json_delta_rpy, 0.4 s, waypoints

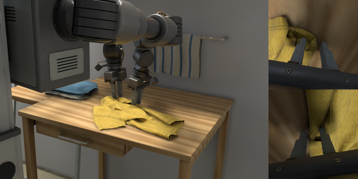R 573 -13 25, -1 14 -99, -100 -6 1, 28. L 584 102 27, 1 -14 -99, 100 6 0, 31. Base. Camera -528 -834 524, 76 57 -31, 61 -79 3

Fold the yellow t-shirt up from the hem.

{"right": {"position": {"x": -0.4, "y": 2.2, "z": -6.2}, "rotation": {"roll": 0.0, "pitch": -0.1, "yaw": 0.0}}, "left": {"position": {"x": -0.2, "y": 0.0, "z": -6.8}, "rotation": {"roll": -0.2, "pitch": 0.0, "yaw": 0.1}}, "base": {"forward": 0.1, "left": 0.0, "turn_left": 0.0}}
